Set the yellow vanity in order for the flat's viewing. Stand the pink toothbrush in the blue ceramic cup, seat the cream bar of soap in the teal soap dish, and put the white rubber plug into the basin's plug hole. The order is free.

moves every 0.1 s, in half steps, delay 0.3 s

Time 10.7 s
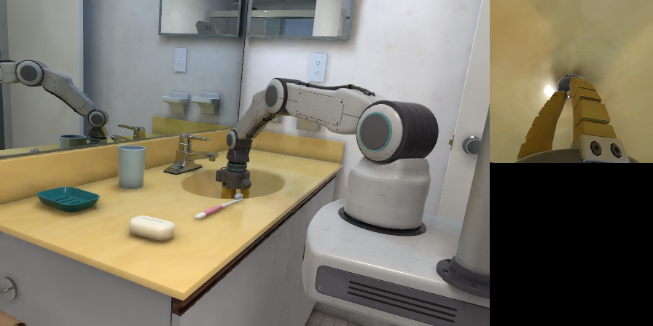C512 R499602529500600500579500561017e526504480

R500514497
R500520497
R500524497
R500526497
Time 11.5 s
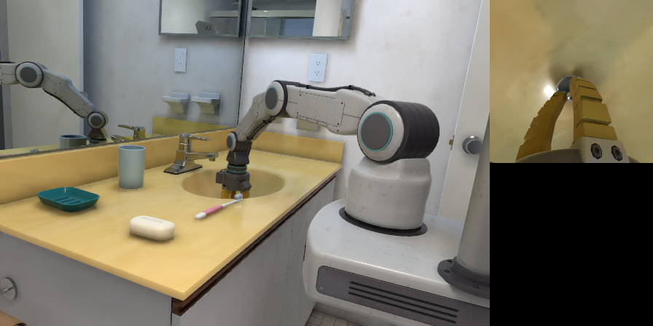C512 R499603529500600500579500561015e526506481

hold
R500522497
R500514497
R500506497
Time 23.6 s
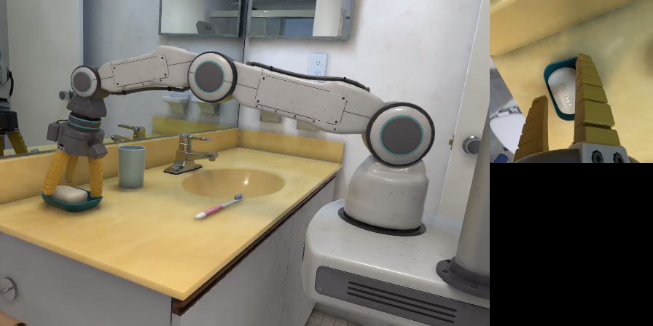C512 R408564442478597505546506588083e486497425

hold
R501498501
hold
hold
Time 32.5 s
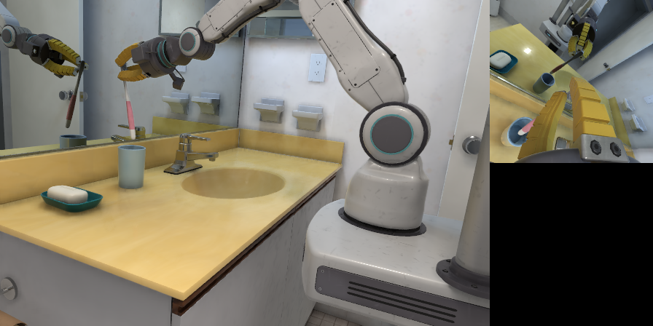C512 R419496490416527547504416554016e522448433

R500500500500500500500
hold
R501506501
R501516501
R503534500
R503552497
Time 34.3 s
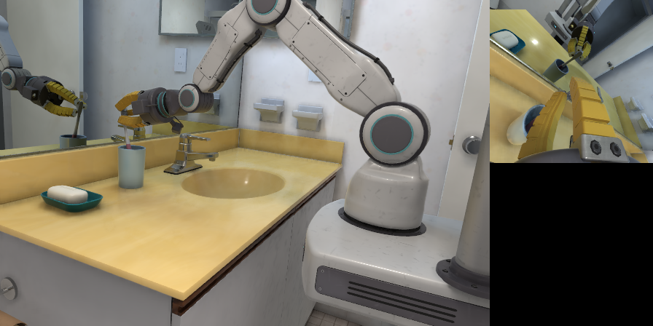C512 R421524489415524548504414551016e511460439

hold
hold
hold
hold
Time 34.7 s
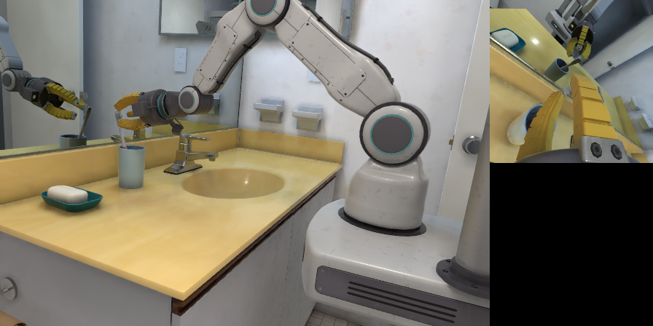C512 R421525490415524548504414551027e510460439

hold
hold
R503500500
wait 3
R506496497500500500507
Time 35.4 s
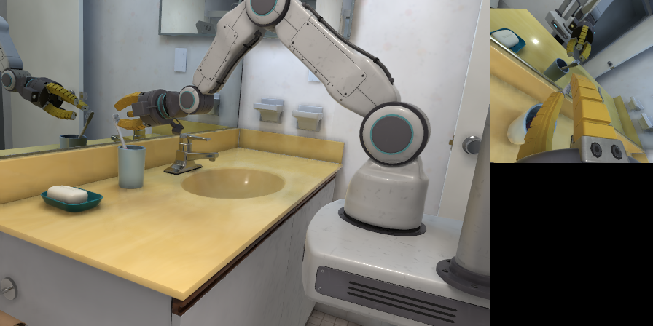C512 R421525489415524548504414551027e510460439

R512492495500500500533
R522482489
R535474482
R551464473
R560460468
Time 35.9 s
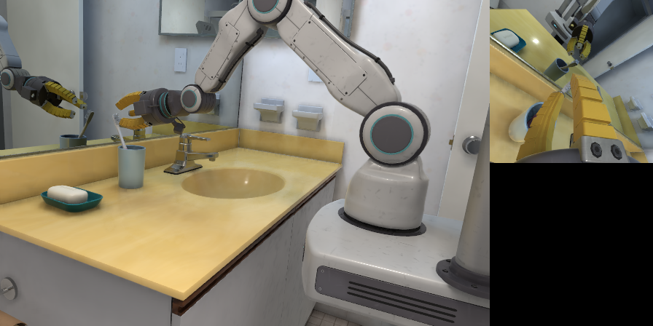C512 R423524489416524548504414551027e511459439

R560458468
R553464472
R538474480
R523484487
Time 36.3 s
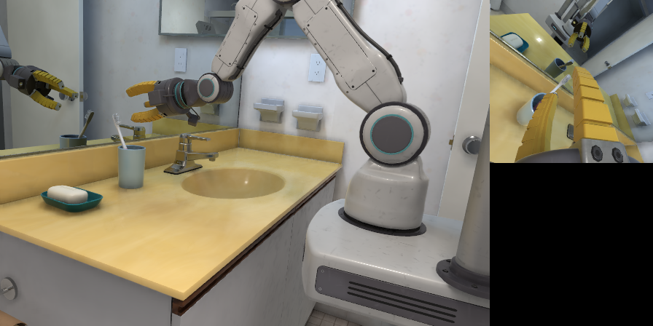C512 R433516483416524548504414551055e519450434

hold
R501498499
hold
hold
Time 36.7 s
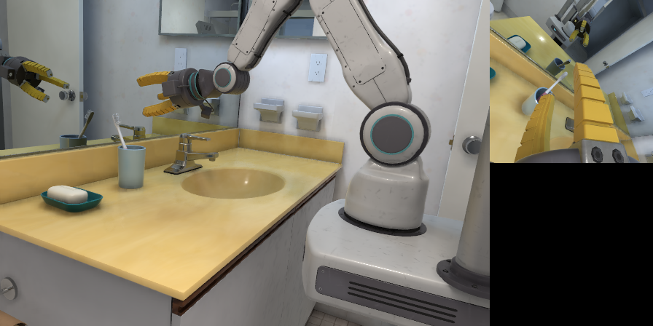C512 R441511478416524548504414551061e527443430

hold
hold
hold
R501500501
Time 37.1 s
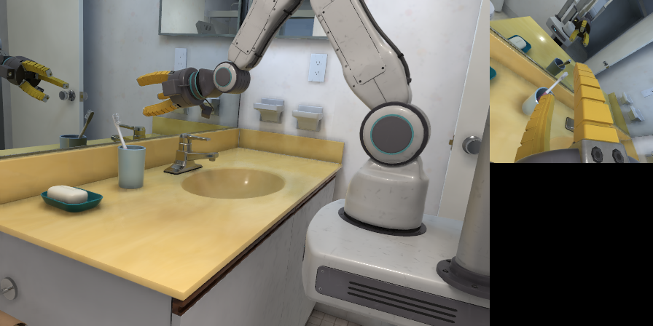C512 R441511478415524548504414551061e527443430

hold
hold
hold
hold
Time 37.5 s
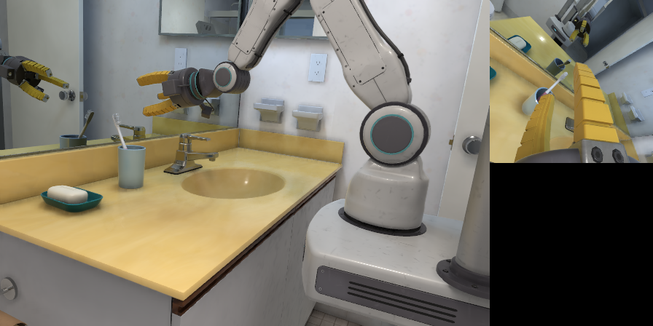C512 R441511478415524548504414551061e527443430

done
